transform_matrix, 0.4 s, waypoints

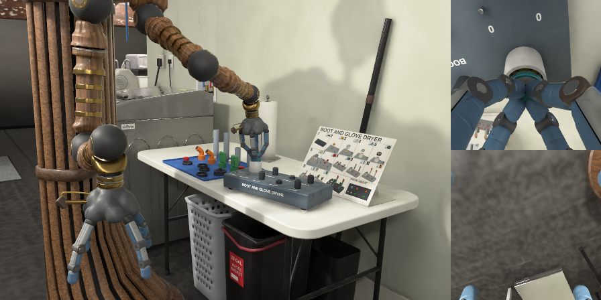R 301 -601 91, 0 0 -100, 42 91 0, 195, tips 0 -110 179, 109 0 179, 0 109 179, -109 0 179. L 533 383 151, 10 16 -98, -99 1 -10, 7, tips 0 13 179, 14 0 179, 0 -14 179, -13 0 178. Base. Camera 720 -1440 547, -17 96 -20, 98 18 2
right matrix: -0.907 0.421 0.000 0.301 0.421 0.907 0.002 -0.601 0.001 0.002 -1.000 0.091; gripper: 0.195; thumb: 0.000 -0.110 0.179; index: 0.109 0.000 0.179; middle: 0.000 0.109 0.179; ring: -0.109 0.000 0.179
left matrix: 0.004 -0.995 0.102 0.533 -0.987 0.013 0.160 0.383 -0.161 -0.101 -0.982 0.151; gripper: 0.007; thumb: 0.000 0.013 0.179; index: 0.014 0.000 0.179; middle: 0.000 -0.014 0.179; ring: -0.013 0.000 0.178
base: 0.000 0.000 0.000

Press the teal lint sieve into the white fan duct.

right matrix: -0.907 0.421 0.000 0.301 0.421 0.907 0.002 -0.601 0.001 0.002 -1.000 0.092
left matrix: 0.002 -0.996 0.090 0.531 -0.991 0.010 0.133 0.380 -0.133 -0.090 -0.987 0.147; gripper: 0.000; thumb: 0.000 0.008 0.176; index: 0.007 0.000 0.175; middle: 0.000 -0.007 0.175; ring: -0.007 0.000 0.175
